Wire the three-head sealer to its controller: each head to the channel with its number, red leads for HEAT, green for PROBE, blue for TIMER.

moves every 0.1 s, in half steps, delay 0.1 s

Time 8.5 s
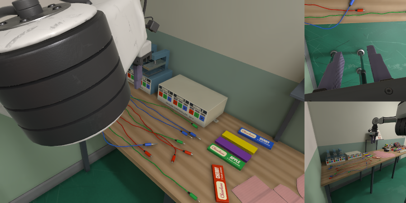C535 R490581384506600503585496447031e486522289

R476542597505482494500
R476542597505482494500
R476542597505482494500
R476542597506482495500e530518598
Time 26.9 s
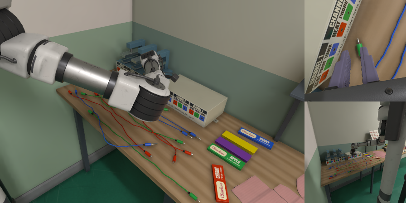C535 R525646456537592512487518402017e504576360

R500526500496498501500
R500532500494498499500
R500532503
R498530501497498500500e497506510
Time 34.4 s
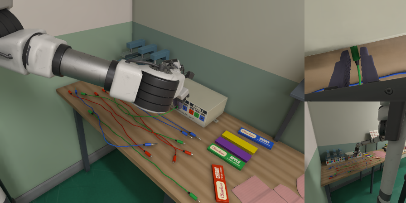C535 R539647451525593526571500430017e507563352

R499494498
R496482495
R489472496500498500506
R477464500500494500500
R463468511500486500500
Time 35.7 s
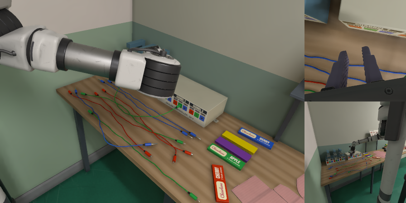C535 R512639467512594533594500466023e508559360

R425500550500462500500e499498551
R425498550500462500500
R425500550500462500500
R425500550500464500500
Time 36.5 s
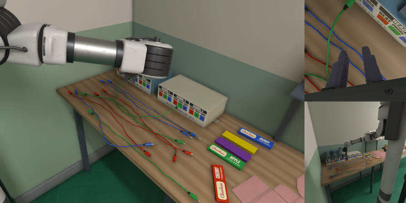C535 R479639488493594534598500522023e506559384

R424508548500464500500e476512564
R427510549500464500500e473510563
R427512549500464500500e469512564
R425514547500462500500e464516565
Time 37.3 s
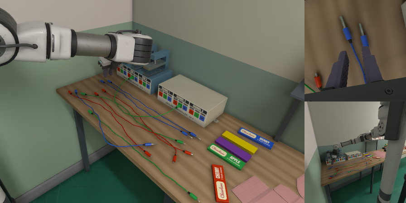C535 R449644507477594526574500567023e492565412

R472506516500486500500
R486502508500492500500
R495500504
hold
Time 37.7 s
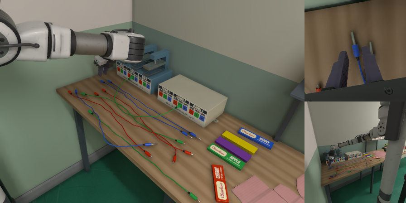C535 R441646512473594522564500577023e487567418

hold
hold
R502508499
R502516499
R502528496502498499500
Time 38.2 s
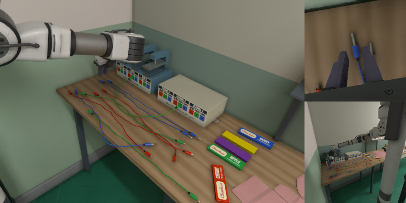C535 R441646512473594522564500577023e487567418

R499534496
R500534497
R502530499
R502526499
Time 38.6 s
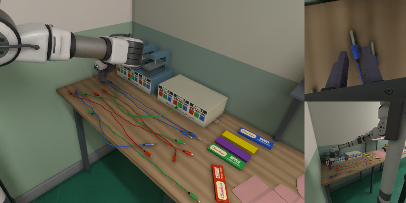C535 R441653512473593523563499578023e486571417

R500518500499498498500
R500510500
R500504500500500500500
R500500500
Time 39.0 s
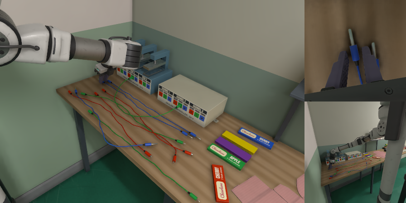C535 R441657512473594522562500578023e485573418

R500498500500500500477
hold
hold
hold
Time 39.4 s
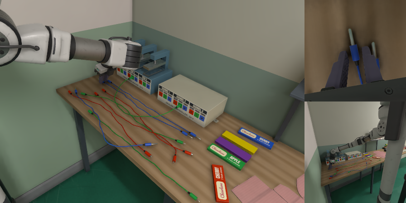C535 R441657512473594522563500578023e485573418

hold
hold
hold
hold
R500488500e504488502
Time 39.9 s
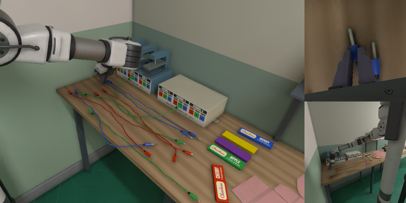C535 R441657512473594522563500578010e485573418

R500474500500502500500e509482498
R504460499500506500500e516476491
R510456497500512500500e519474488
R518462494500522500500e522474483
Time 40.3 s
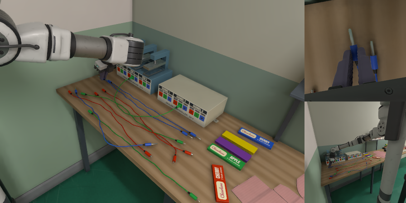C535 R442651511474594523565499576010e487570417

R522470493500532503500e523478480
R525474491500536503500
R528476491500538500500
R528480491500538500500
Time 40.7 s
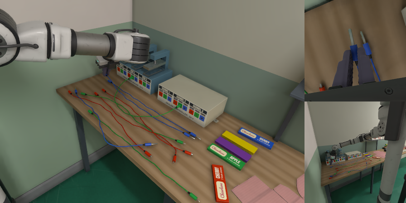C535 R446645510478594528579500561010e491565413

R528482491500538500500
R527486489500538500500
R529490488500538500500e512486486
R529492488500538500500
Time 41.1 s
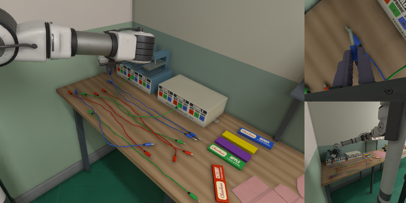C535 R453641508488594533594500533010e495562409

R530494490500538500500
R530498490498538501500
R529500488498538501500
R529500488500538500500e506498491
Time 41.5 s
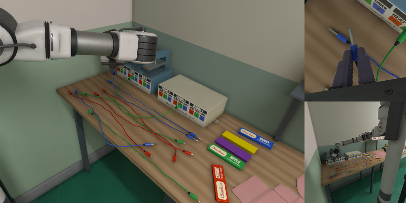C535 R459640505498594535600500505010e497561406

R529500488500538500500e506498491
R529502488500538500500e504502492
R529502488500538500500e502504493
R529502488500538500500e502504493
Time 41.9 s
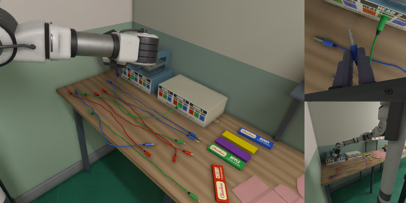C535 R465640503507594535598500480010e498561404

R529504485500538500500
R529506485500538500500
R527506487500538500500
R527506487500536500500
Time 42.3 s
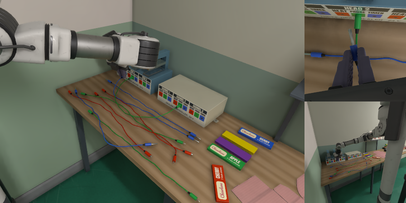C535 R472641500517594531587500450010e498563402

R527506489500534500500e498504501
R526516495500528500500
R521526501500520500500
R516530505
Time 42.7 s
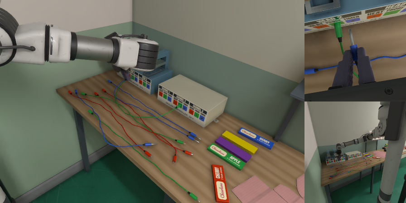C535 R477643498524594526573500432010e498565402

R510526507
R506514505
R501506502500500500500
hold
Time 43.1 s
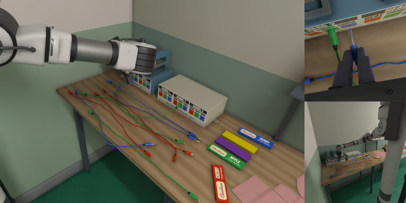C535 R479648499524594526571500430010e496568403

hold
hold
hold
hold
R501498502
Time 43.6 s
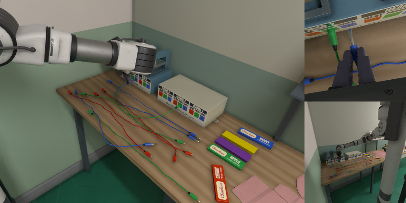C535 R479648499524594525571500430010e496568403

R502498503
R505498506
R506498508
R508500507
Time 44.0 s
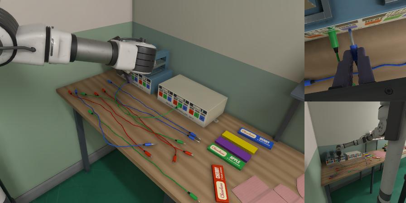C535 R480647500524594525571500430010e496568403

R509500508
R509500508
R507500510
R509500508
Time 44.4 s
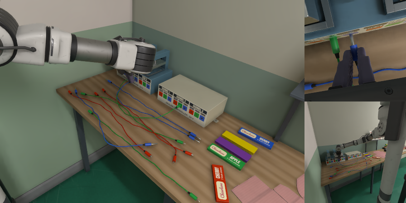C535 R482647502524594525571500430010e496568404

R510498510
R511500511503500498500e499492506
R513500513
R514498512
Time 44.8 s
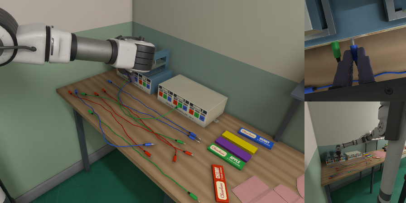C535 R483647503524594525571500430010e495568405

R515498513503500498500
R518498517
R519498518
R520498520506500495500
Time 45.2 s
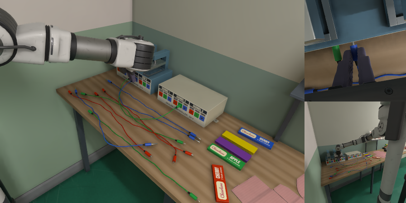C535 R484647504524594525571500430010e495568406

R519498518
R517498515
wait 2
R508498507503500498500
R499498498502500499500
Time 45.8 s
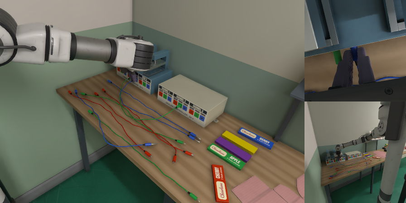C535 R485647505525594525571500430010e494568407

R498498497
hold
hold
R500498500
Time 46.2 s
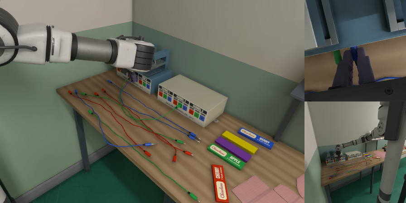C535 R485647505525593526571500430010e495568406

hold
hold
hold
R500500500
hold
hold
hold
R500500500500500500510
R500500500500500500507
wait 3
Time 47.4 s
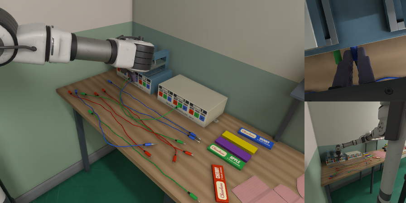C535 R485647505525593525571500430014e495568406

hold
R499498498
R495486494
R491474492500498500506
R486466491500494500500
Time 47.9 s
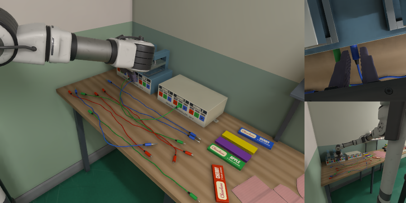C535 R484647504525593525571500430017e495568406

R482466493498488501500
R480476500500478500500
R476490508500468500500e504486499
R476500511500464500500
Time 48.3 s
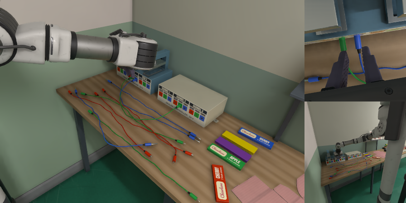C535 R481640503523594527576500435023e497565404

R474500512500464500500
R475500509500462500500
R475498509500462500500
R476498511500462500500e499492506
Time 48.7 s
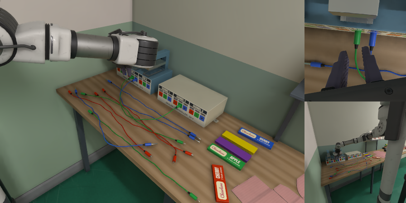C535 R475640505514594532592500460023e497563404

R473500511500464500500e499490506
R475502509500464500500
R475504509500462500500
R475504509500462500500
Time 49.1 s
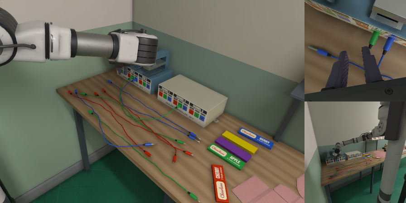C535 R470640507505594535599500487023e497562405

R473504508500464500500
R473506508500464500500
R473508508500462500500e493500513
R473508508500462500500e493500513
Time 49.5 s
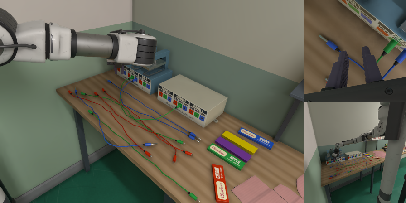C535 R464641509495594535599500515023e496563406

R476508508500462500500e491504514
R475510507500464500500
R475510507500464500500
R473510508500462500500
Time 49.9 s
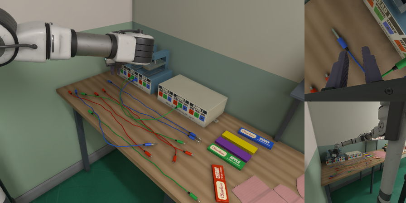C535 R458643511485594532591500542023e494564409

R476510508500462500500
R476510505500466500500
R481508505500472500500
R487506503500480500500e491500514
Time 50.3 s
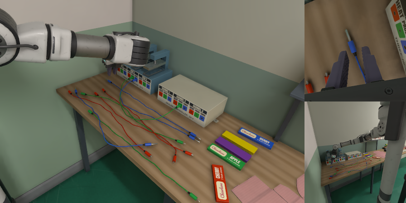C535 R454644512478594528578500562023e491567413

R490504503500488500500
hold
R500500500500498500500
hold
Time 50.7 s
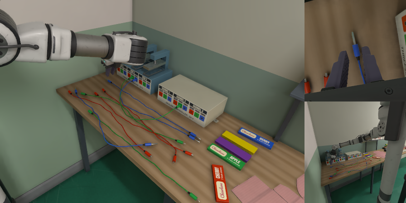C535 R451646513474594524569500572023e489567415

R500500500
R500502500
R499510498
R499518498
